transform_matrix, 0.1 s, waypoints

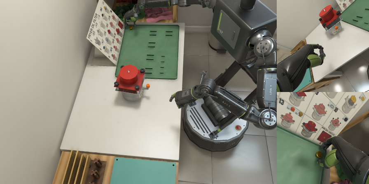R 403 -703 798, 0 0 -100, 78 -63 0, 43, tips 15 18 124, 24 76 126, 6 76 125, -10 40 66, -22 40 59. L 439 171 944, -1 0 -100, -82 57 0, 0, tips 33 -78 95, 29 -109 122, 5 -40 64, -10 -38 58, -22 -37 55. Base. Camera 823 773 2087, -15 -55 -82, -92 38 -9
right matrix: 0.631 0.776 -0.004 0.403 0.776 -0.631 -0.003 -0.703 -0.005 -0.001 -1.000 0.798; gripper: 0.043; thumb: 0.015 0.018 0.124; index: 0.024 0.076 0.126; middle: 0.006 0.076 0.125; ring: -0.010 0.040 0.066; little: -0.022 0.040 0.059
left matrix: -0.573 -0.819 -0.005 0.439 -0.819 0.573 0.001 0.171 0.002 0.005 -1.000 0.944; gripper: 0.000; thumb: 0.033 -0.078 0.095; index: 0.029 -0.109 0.122; middle: 0.005 -0.040 0.064; ring: -0.010 -0.038 0.058; little: -0.022 -0.037 0.055
base: 0.000 0.000 0.000

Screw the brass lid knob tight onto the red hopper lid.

right matrix: 0.625 0.781 -0.005 0.403 0.781 -0.625 -0.004 -0.703 -0.006 -0.001 -1.000 0.781; index: 0.024 0.075 0.126; little: -0.021 0.040 0.059
left matrix: -0.582 -0.813 0.003 0.439 -0.813 0.582 0.001 0.171 -0.003 -0.002 -1.000 0.944; thumb: 0.033 -0.079 0.095; index: 0.029 -0.109 0.121; little: -0.022 -0.038 0.055
